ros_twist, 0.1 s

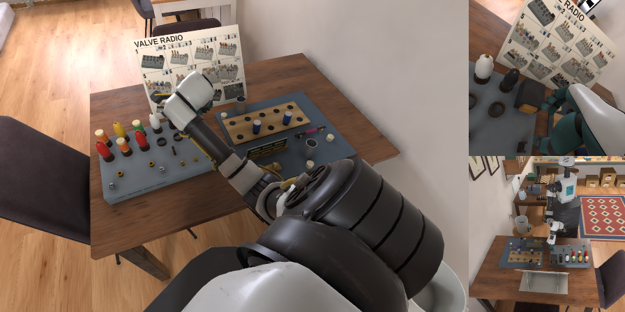R 503 -405 147, -1 0 -100, 75 -67 0, 43, tips 15 18 124, 24 76 125, 6 76 125, -9 40 66, -21 39 59. Base. Head -49 53. Camera 55 -60 698, 37 -46 -81, -75 -66 2

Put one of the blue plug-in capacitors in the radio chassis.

twist: {linear: {x: -0.120, y: -0.190, z: -0.040}, angular: {x: -0.01, y: 0.00, z: -0.60}}
gripper: {position: 0.043}
thumb: {thumb_x: 0.000, thumb_y: 0.000, thumb_z: 0.000}
index: {index_x: 0.000, index_y: 0.000, index_z: 0.000}
middle: {middle_x: 0.000, middle_y: 0.000, middle_z: 0.000}
ring: {ring_x: 0.000, ring_y: 0.000, ring_z: 0.000}
little: {little_x: 0.000, little_y: 0.000, little_z: 0.000}
cmd_vel: {linear: {x: 0.000, y: 0.000}, angular: {z: 0.00}}
head: {pan: 0.00, tilt: 0.00}
